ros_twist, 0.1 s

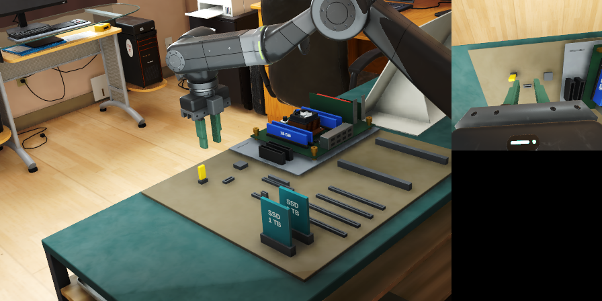R 753 178 100, 0 -1 -100, -2 -100 1, 30. Base. Camera -230 970 670, 69 -58 -43, -68 -73 -10

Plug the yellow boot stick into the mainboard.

twist: {linear: {x: -0.015, y: 0.121, z: -0.066}, angular: {x: 0.00, y: 0.00, z: 0.00}}
gripper: {position: 0.030}
cmd_vel: {linear: {x: 0.000, y: 0.000}, angular: {z: 0.00}}
